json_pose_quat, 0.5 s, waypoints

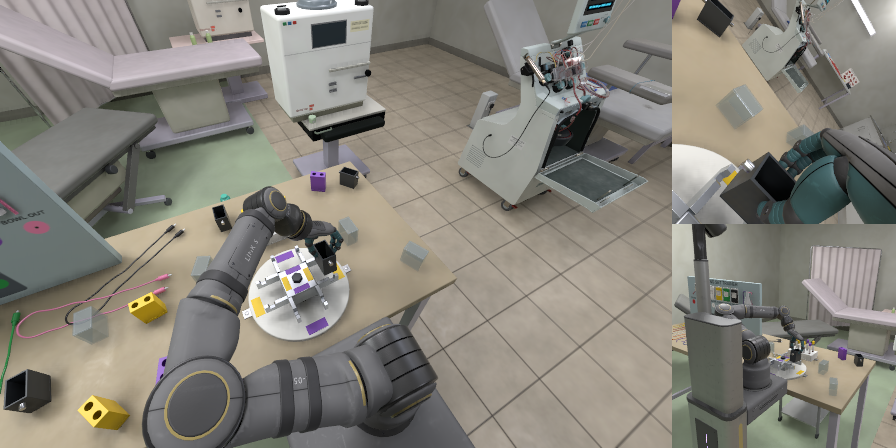R 364 -29 128, -14 0 -99, -1 -100 0, 31, tips 13 18 104, 18 61 105, 3 62 106. Base. Camera 9 123 671, 58 -30 -75, -46 -89 0
{"arm": {"position": [0.364, -0.029, 0.128], "rotation": [0.001, -0.997, 0.004, 0.071], "gripper": 0.031, "thumb": [0.013, 0.018, 0.104], "index": [0.018, 0.061, 0.105], "middle": [0.003, 0.062, 0.106]}, "base": [0.000, 0.000, 0.000]}

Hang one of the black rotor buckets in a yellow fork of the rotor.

{"arm": {"position": [0.366, -0.029, 0.119], "rotation": [-0.001, -0.997, 0.004, 0.077], "gripper": 0.016, "thumb": [0.014, 0.033, 0.100], "index": [0.018, 0.051, 0.103], "middle": [0.003, 0.055, 0.104]}}
